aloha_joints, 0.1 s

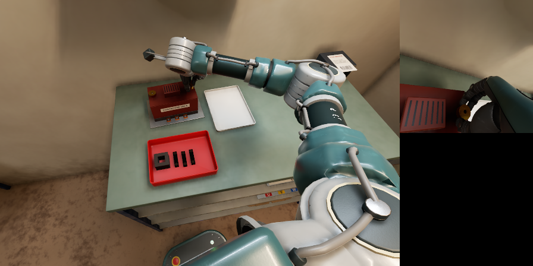R joints 67 45 -73 99 38 -92 89, 606 -210 119, 0 1 -100, 78 -63 -1, 19, tips 16 31 124, 24 65 125, 6 64 125, -10 44 56, -22 42 51. Torso joints 778. Base. Head -24 57. Camera 118 -33 606, 49 -22 -84, -41 -91 0
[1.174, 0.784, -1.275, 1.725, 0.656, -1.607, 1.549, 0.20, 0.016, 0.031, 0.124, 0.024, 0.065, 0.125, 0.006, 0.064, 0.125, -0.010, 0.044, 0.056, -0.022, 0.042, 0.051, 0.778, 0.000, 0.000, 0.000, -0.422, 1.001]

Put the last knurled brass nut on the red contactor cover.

[1.182, 0.631, -1.245, 1.567, 0.651, -1.909, 1.902, 0.04, 0.017, 0.041, 0.121, 0.022, 0.058, 0.123, 0.006, 0.059, 0.123, -0.010, 0.044, 0.055, -0.022, 0.041, 0.051, 0.777, 0.000, 0.000, 0.000, -0.421, 1.000]
